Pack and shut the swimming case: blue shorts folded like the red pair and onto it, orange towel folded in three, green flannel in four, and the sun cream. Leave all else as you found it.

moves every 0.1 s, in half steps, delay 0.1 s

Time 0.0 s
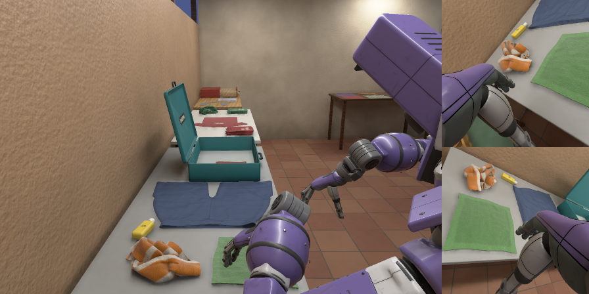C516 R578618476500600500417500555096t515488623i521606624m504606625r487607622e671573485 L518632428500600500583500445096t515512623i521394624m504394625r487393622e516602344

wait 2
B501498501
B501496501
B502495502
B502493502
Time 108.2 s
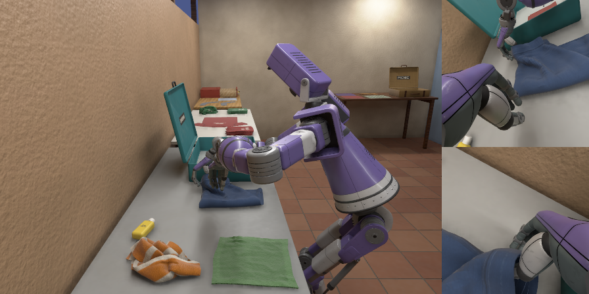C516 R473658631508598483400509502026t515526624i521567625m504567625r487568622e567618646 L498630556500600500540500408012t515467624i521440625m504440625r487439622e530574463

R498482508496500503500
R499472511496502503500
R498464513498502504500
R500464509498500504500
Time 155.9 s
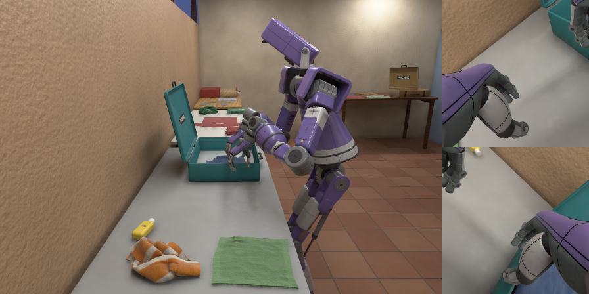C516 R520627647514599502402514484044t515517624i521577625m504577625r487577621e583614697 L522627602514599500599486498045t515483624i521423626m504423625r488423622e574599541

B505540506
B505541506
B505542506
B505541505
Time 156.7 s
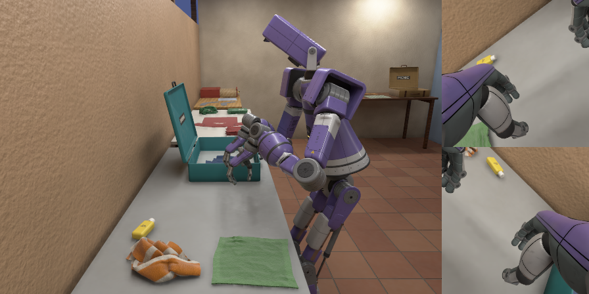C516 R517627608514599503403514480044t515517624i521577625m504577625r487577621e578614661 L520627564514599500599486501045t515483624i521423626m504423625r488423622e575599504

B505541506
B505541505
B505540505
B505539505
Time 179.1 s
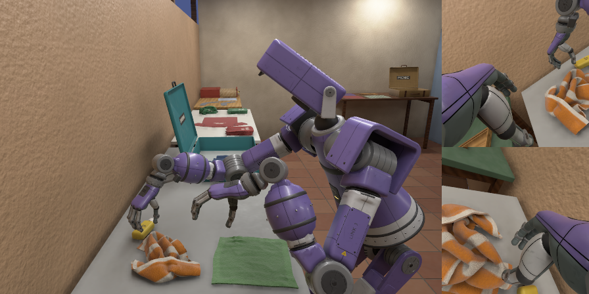C516 R433642503504600504430505429047t515516624i521578626m504578625r487579622e512609547 L493609451466594502594534493080t515501625i521406626m504406625r488405622e563630411

R497504483
R493506461499502502500
R488508443498502504500
R487510440496502505500
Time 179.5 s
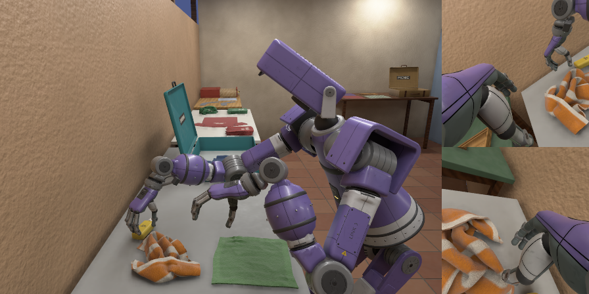C516 R432643497503600503429504429047t515516624i521578626m504578625r487579622e512608544 L493609451466594502594534493080t515501625i521406626m504406625r488405622e563630411

R488516443496504505500
R488520447495504506500
R487526454496504507500
R489530463498502508500
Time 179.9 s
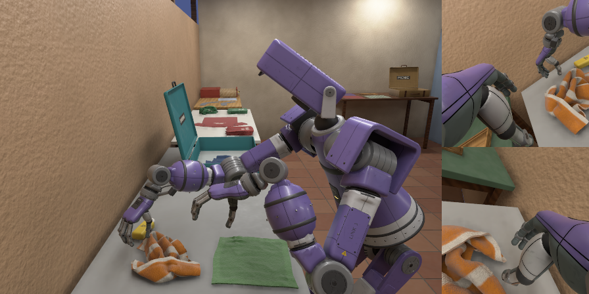C516 R429647485499600500428499431047t515516624i521578626m504578625r487579622e511607536 L493609451466594502594534493080t515501625i521406626m504406625r488405622e563630411

R492534471498502508500
R495538478496502507500
R498536486496502507500
R499534493
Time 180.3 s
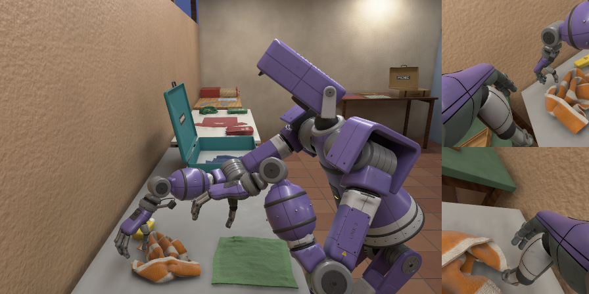C516 R427654479494600498427494432047t515516624i521578626m504578625r487579622e512608531 L493609451466594502594534493080t515501625i521406626m504406625r488405622e563630411

R498526499
R499524502
R500524500
R502524501
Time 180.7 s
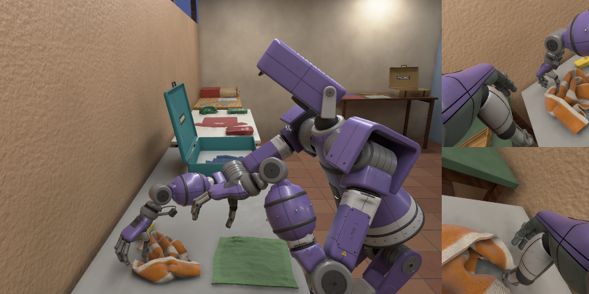C516 R426660479493600498427493432047t515516624i521578626m504578625r487579622e513609529 L493609451466594502594534493080t515501625i521406626m504406625r488405622e563630411

R500522500
R500524500
R500518500
hold
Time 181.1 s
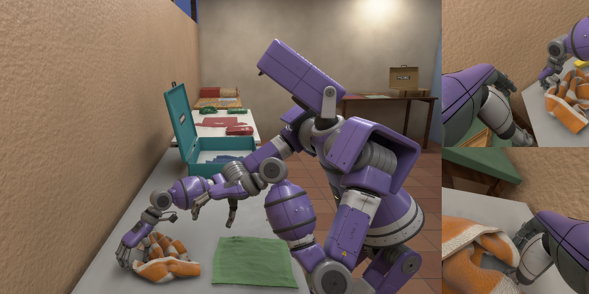C516 R427665479493600498427493432047t515516624i521578626m504578625r487579622e513609528 L493609451466594502594534493080t515501625i521406626m504406625r488405622e563630411

hold
Rt500501500i500499500r500497500
R500502500t500508499i500495499m500498499r500493500
Rt501516498i499491499m500495499
Rt502525495i499487498m500492499
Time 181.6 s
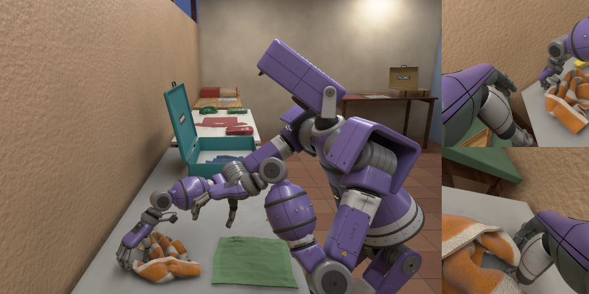C516 R427665479493600498427493432041t515520624i521575625m504577625r487574622e513609528 L493609451466594502594534493080t515501625i521406626m504406625r488405622e563630411

Rt500495501i500503501m500499501r500503500
Rt499490502i500504501m500500501r500501500
hold
Rt499498501i500498500m500497500r501497500
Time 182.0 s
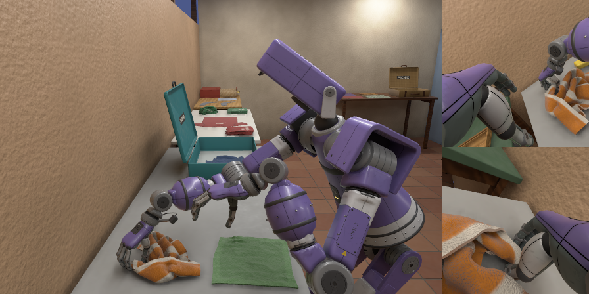C516 R427666479493600498427493432033t516525624i521573626m504574625r487574622e513609528 L493609451466594502594534493080t515501625i521406626m504406625r488405622e563630411

Rt500504500i500497500m500499500r500494500
Rt501512498i500492499m500497499r500495500
Rt502523494i500487497m500493498
Rt503531488i500481494m500489497r500496500
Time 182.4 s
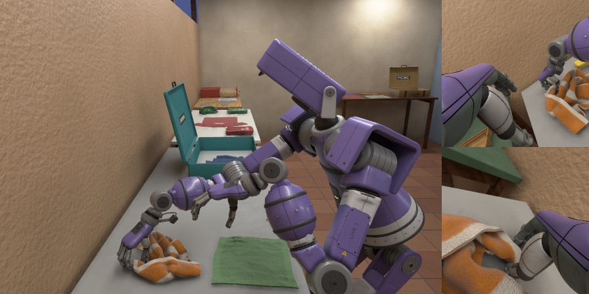C516 R427665479493600498427493432028t515527624i521569625m504572625r487569622e513609528 L493609451466594502594534493080t515501625i521406626m504406625r488405622e563630411

Rt501517494i500489497m500493499r500495500
Rt501511496i500491497m500495499r500495500
Rt501509497r500496500
Rt501512495i499488497m500495499r500497500
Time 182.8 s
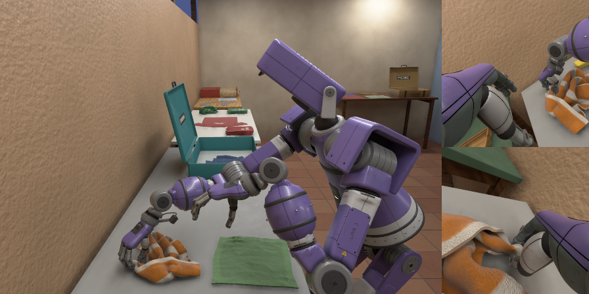C516 R427666479493600498427493432003t517544620i521561624m504563624r487562622e513609528 L493609451466594502594534493080t515501625i521406626m504406625r488405622e563630411

Rt501515494i499486496m500494499r500497500
Rt502517492i499485495m500493498
Rt502521490i499483493m501492497r500497500
Ri499482493m501492497r500497500
Rt502521489
Rt502522489i499481493m500492498r500498500
Ri499480492m500492497
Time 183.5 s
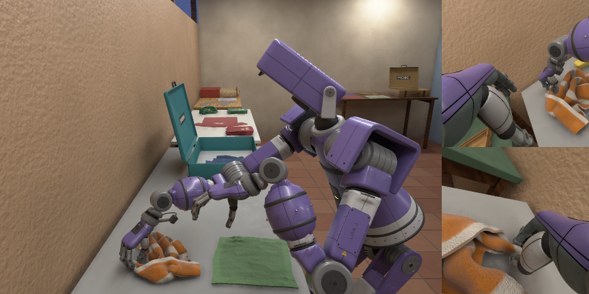C516 R427665479493600498427493432001t517544621i520560625m504559624r487557622e513609528 L493609451466594502594534493080t515501625i521406626m504406625r488405622e563630411

Rt502523488m500492497r500498500
Ri499479492m501491497
Rt503524488
Rr500499500
Rt504525487i502479491r500498500
Ri502478491m500492496
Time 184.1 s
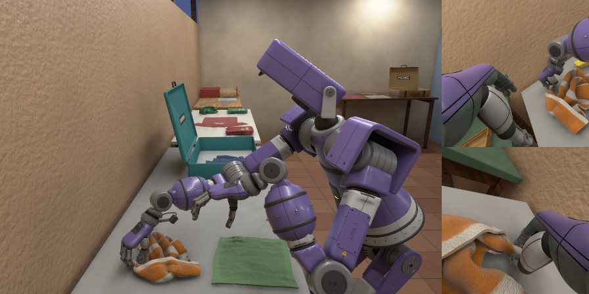C516 R427665479493600498427493432000t515544621i518560625m505557624r487555622e513609528 L493609451466594502594534493080t515501625i521406626m504406625r488405622e563630411

Rt503525487
hold
hold
R500490500499500502500
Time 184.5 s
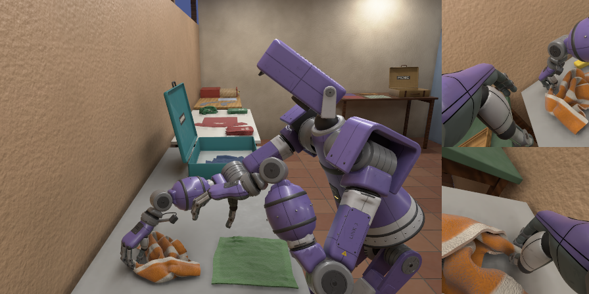C516 R427665479493600498427493432000t515545621i519560625m504556624r487553622e513609528 L493609451466594502594534493080t515501625i521406626m504406625r488405622e563630411

R502478501498500504500
R504474502
R504474500497500501500
R502474501
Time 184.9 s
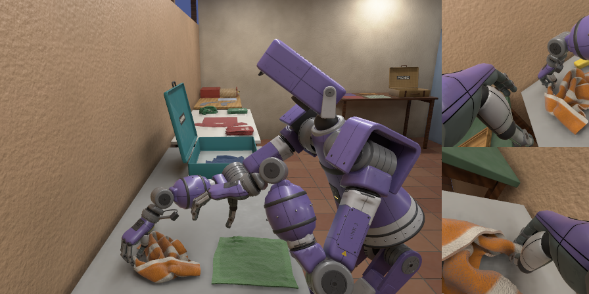C516 R427662479491600497427491432000t515545621i519560625m504556624r487553622e514611530 L493609451466594502594534493080t515501625i521406626m504406625r488405622e563630411

R502474501499500502500
R504468502498500504500
R508466502497502505500
R510460503495504506500
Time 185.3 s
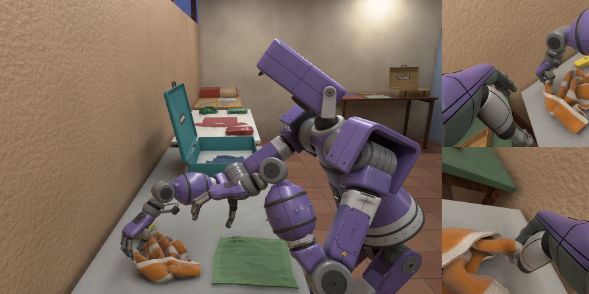C516 R428656479489599496427489433000t515545621i519560625m504556624r487553622e515613533 L493609451466594502594534493080t515501625i521406626m504406625r488405622e563630411

R511458505495504506500
R513454506496504507500e506510532
R515454505496504507500e501504538
R516454503496504507500e502504532
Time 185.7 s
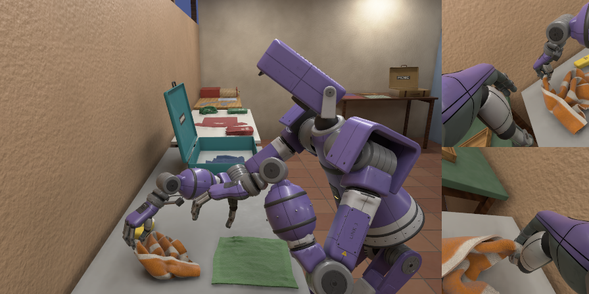C516 R430647480484598493426483435000t515545621i519560626m504556624r487553622e517616538 L493609451466594502594534493080t515501625i521406626m504406625r488405622e563630411

R516456503495504506500
R515454505496502505500
R513454506497502505500
R513452506497504505500
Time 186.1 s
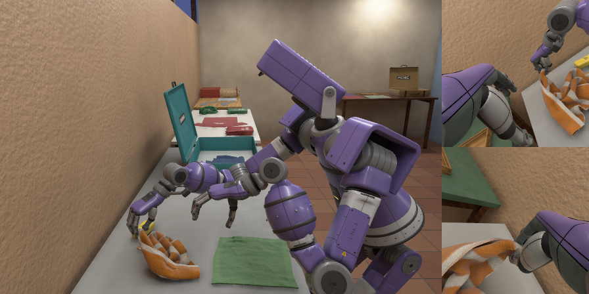C516 R433637481479597490425477438000t515545621i519560626m504556624r487553622e518617543 L493609451466594502594534493080t515501625i521406626m504406625r488405622e563630411

R515452505496504507500
R515448505496506509500
R516444508493506510500
R516442508493506510500
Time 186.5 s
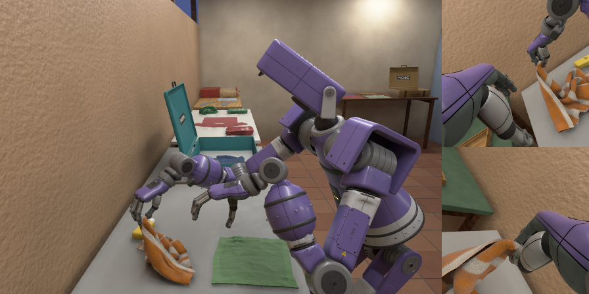C516 R436626482473596489424472441000t515545621i519560626m504556624r487553622e518618546 L493609451466594502594534493080t515501625i521406626m504406625r488405622e563630411

R518442509493506510500
R517442506493506510500
R516442508496506509500
R516440508496506509500
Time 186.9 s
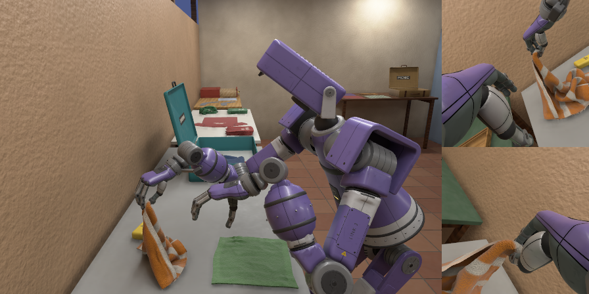C516 R439615484466593486424464446000t515546621i519560626m504557624r487553622e519618548 L493609451466594502594534493080t515501625i521406626m504406625r488405622e563630411

R516442508494506508500
R516442508494506508500
R516440508496506509500
R516440508496506509500
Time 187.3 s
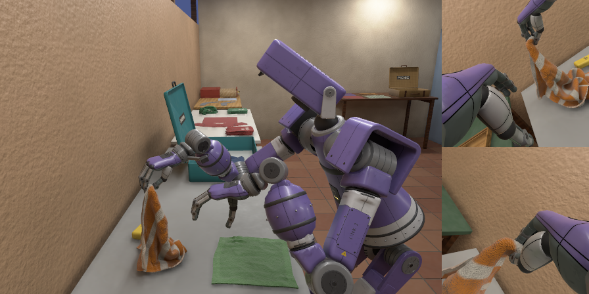C516 R443600485458589483425456451000t515546621i519560626m504557624r487553622e518617548 L493609451466594502594534493080t515501625i521406626m504406625r488405622e563630411

R515446505494506508500
R509466504
hold
hold
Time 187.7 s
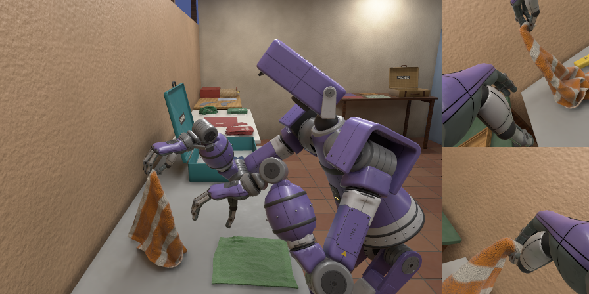C516 R445589487453586482426450456000t515546621i519560626m504557624r487553622e516614548 L493609451466594502594534493080t515501625i521406626m504406625r488405622e563630411

hold
hold
hold
hold
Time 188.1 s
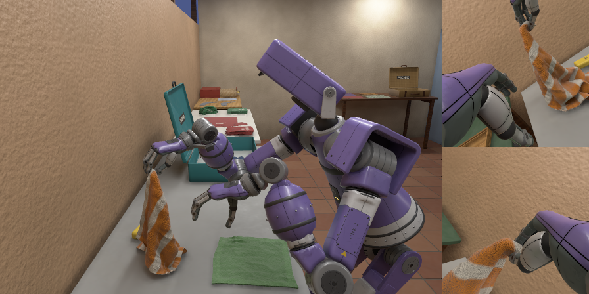C516 R445589487453586482426450456000t515546621i519560626m504557624r487553622e516614548 L493609451466594502594534493080t515501625i521406626m504406625r488405622e563630411

hold
hold
hold
hold
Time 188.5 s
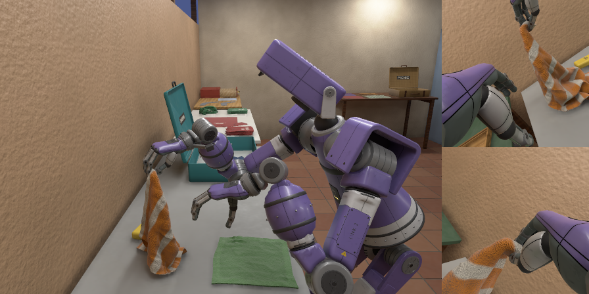C516 R445589487453586482426450456000t515546621i519560626m504557624r487553622e516614548 L493609451466594502594534493080t515501625i521406626m504406625r488405622e563630411

hold
hold
hold
hold
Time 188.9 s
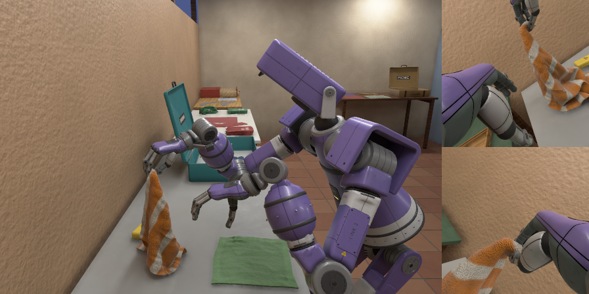C516 R445589487453586482426450456000t515546621i519560626m504557624r487553622e516614548 L493609451466594502594534493080t515501625i521406626m504406625r488405622e563630411

hold
hold
hold
hold
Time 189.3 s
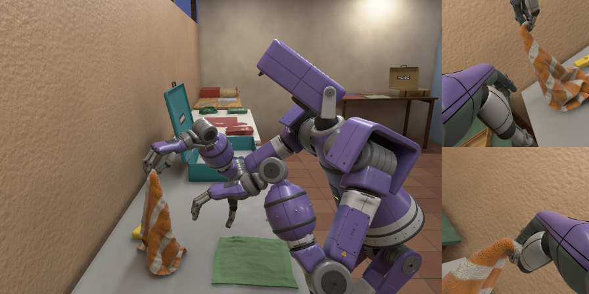C516 R445589487453586482426450456000t515546621i519560626m504557624r487553622e516614548 L493609451466594502594534493080t515501625i521406626m504406625r488405622e563630411

hold
R506474501498496504500
R512450504495492506500
R514440507494490508500
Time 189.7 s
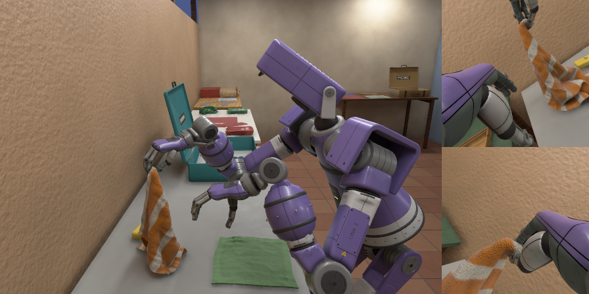C516 R446586487452585480427448455000t515546621i519560626m504557624r487553622e515614548 L493609451466594502594534493080t515501625i521406626m504406625r488405622e563630411

R514440507493488510500
R513440509493490510500
R514440507493490510500
R514442507494488508500
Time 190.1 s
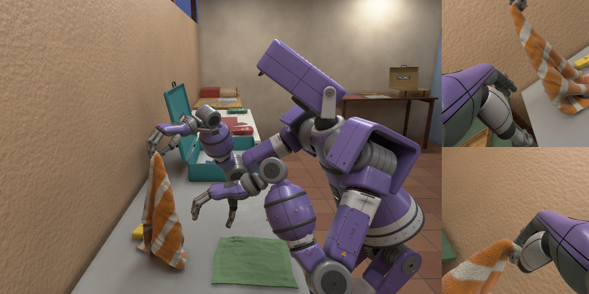C516 R449572488448581472435441452000t515546621i519560626m504557624r487553622e513609549 L493609451466594502594534493080t515501625i521406626m504406625r488405622e563630411

R514444507494488508500
R514442507494488508500
R516440508494488508500
R516442508492488507500
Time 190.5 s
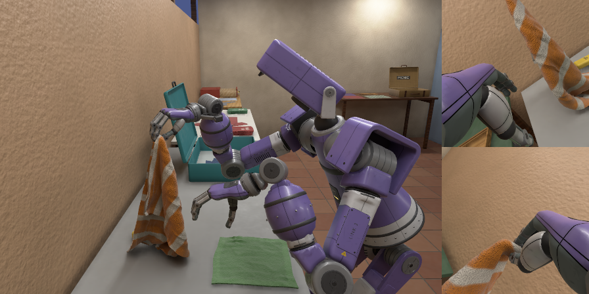C516 R452561489446576465442436450000t515546621i519560626m504557624r487553622e510604551 L493609451466594502594534493080t515501625i521406626m504406625r488405622e563630411

R514444507492488507500
R514442507492488507500
R516442508492488507500
R516442508492488507500
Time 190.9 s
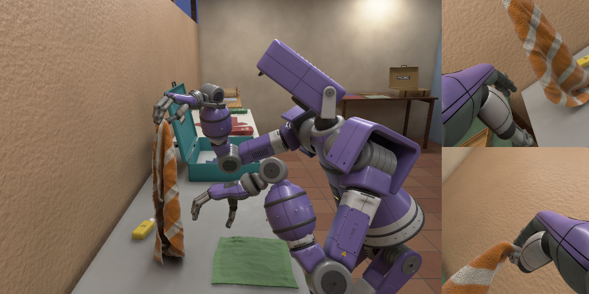C516 R455549490445571456450430448000t515546621i519560626m504557624r487553622e507599551 L493609451466594502594534493080t515501625i521406626m504406625r488405622e563630411

R516446508493488505500
R511466505496492505500
hold
hold
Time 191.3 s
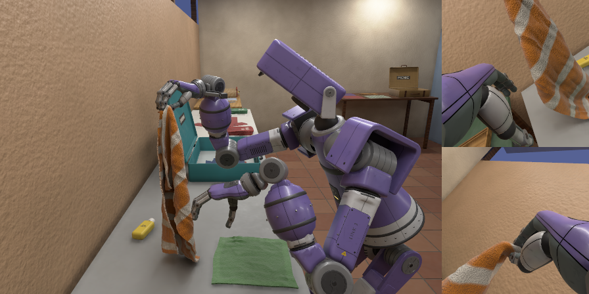C516 R458538491446567449458426448000t515546621i519560626m504557624r487553622e505594552 L493609451466594502594534493080t515501625i521406626m504406625r488405622e563630411

R498500499
R500498500
R502490501e501490507 L500490500e500494504
R504474502e505472518 L500476500e501480507
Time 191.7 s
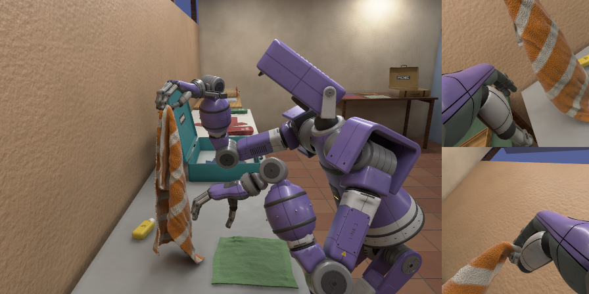C516 R458538491446567448458426448000t515546621i519560626m504557624r487553622e505593552 L493609451466594502594534493080t515501625i521406626m504406625r488405622e563630411

R504458502499500502500e508452524 L500460500499500502500e504464506
R504446502e509440522 L500448500e501454507
R504440500e509436518 L500442500e496448507
R503450499e513444515 L500450500500500500500e505450504
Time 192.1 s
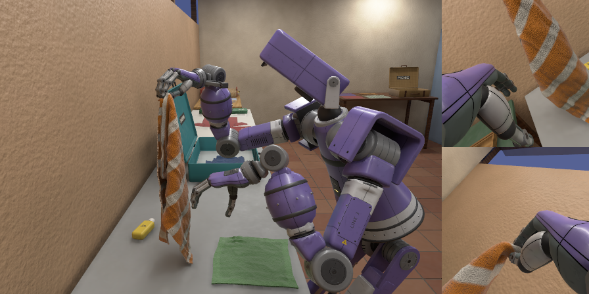C516 R459527492445566448459425448000t515546621i519560626m504557624r487553622e507584556 L493599450465594502593535493080t515501625i521406626m504406625r488405622e562623412

R500454500499500502500e515450514 L500454500e513452502
R500458500e518452513 L502458501e517452502
R502456501e519448512 L502456501e519450503
R500460500e522448513 L500460500e523452503
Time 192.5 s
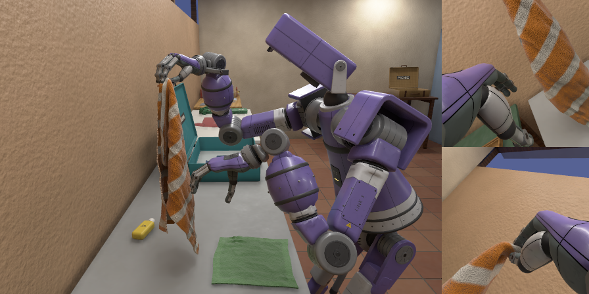C516 R459517492445565448459425449000t515546621i519560626m504557624r487553622e509572559 L493588451465594502593535493080t515501625i521406626m504406625r488405622e564612413

R496472500501500498500e525454512 L500470500e530456503
R491490500500500496500e527468513 L500488500501500498500e536464504
R492506498e519486512 L498504499e525484503
Re506500505 L500508500501500498500
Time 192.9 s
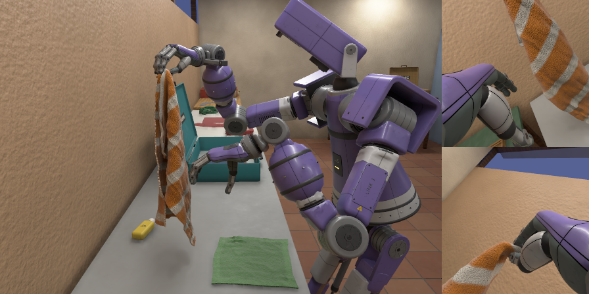C516 R459512492446566448458425448000t515546621i519560626m504557624r487553622e515562561 L493583451465594502593535493080t515501625i521406626m504406625r488405622e569602414

R498506499501500498500 L500504500
hold
hold
hold
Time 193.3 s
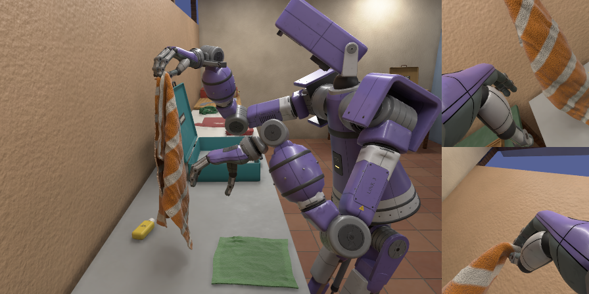C516 R458513491446567448457426448000t515546621i519560626m504557624r487553622e516562562 L493584451466594503594534493080t515501625i521406626m504406625r488405622e571602414

hold
R500498500
hold
hold
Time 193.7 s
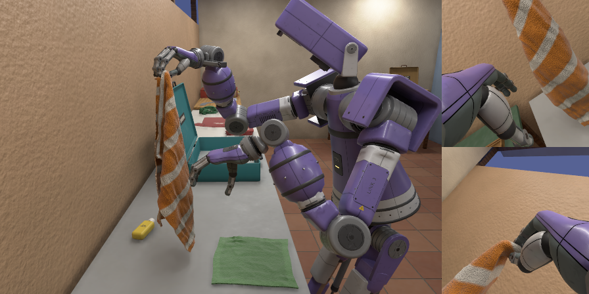C516 R458513491446567448457426448000t515546621i519560626m504557624r487553622e516562562 L493584451466594503594534493080t515501625i521406626m504406625r488405622e571602414

hold
hold
hold
hold
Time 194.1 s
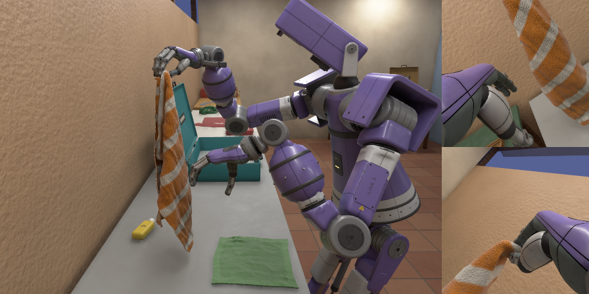C516 R458513491446567448458426448000t515546621i519560626m504557624r487553622e516562562 L493584451466594503594534493080t515501625i521406626m504406625r488405622e571602414

hold
hold
hold
hold
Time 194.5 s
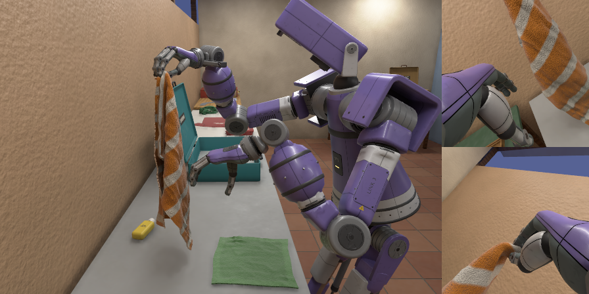C516 R458513491446567448458426448000t515546621i519560626m504557624r487553622e516562562 L493584451466594503594534493080t515501625i521406626m504406625r488405622e571602414

hold
hold
hold
hold
